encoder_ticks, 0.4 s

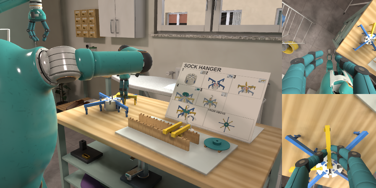R joints 74 63 -57 79 -92 95 33, 521 -325 86, -6 1 -100, -100 2 6, 4, tips 0 -11 145, 12 10 146, -12 10 146. L joints 119 47 -68 67 -71 114 -38, 491 128 387, 0 0 -100, 0 -100 0, 30, tips 0 24 146, 12 -23 147, -12 -23 147. Torso joints 483. Base. Camera -675 -609 453, 95 15 -28, 16 -99 0
2891,2760,1395,2950,997,3133,2420,4,0,-11,145,12,10,146,-12,10,146,3401,2586,1274,2812,1241,3343,1614,30,0,24,146,12,-23,147,-12,-23,147,483,0,0,2048

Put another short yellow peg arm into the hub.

2890,2753,1391,2940,997,3136,2416,0,0,12,132,12,-9,137,-12,-10,137,3401,2586,1274,2811,1241,3343,1613,29,0,24,146,12,-23,147,-12,-23,147,483,0,0,2048
